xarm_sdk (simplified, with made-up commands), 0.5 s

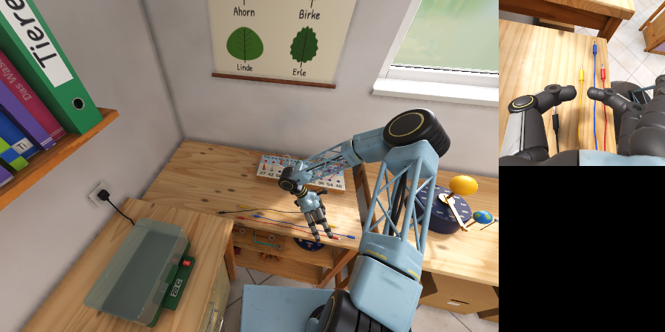R 545 -126 59, -25 -68 -69, -97 19 16, 17, tips 0 -21 158, 30 124 157, 0 19 160, -30 123 158. Base. Camera 21 208 933, 70 4 -72, 5 -100 0
arm.set_servo_cartesian([545.0, -126.0, 58.6, 167.1, -44.9, -91.9])
arm.set_gripper_position(94)
arm.move_thumb(0.0, -21.3, 157.8)
arm.move_index(30.3, 124.4, 156.7)
arm.move_middle(0.0, 18.9, 160.2)
arm.move_ring(-30.3, 123.5, 158.1)
base.move(0.0, 0.0, 0.0)

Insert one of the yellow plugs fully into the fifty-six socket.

arm.set_servo_cartesian([529.1, -164.2, 21.8, 166.9, -44.4, -90.1])
arm.move_thumb(0.0, -21.2, 157.8)
arm.move_index(30.3, 123.6, 157.6)
arm.move_middle(0.0, 19.2, 160.4)
arm.move_ring(-30.3, 126.1, 155.8)
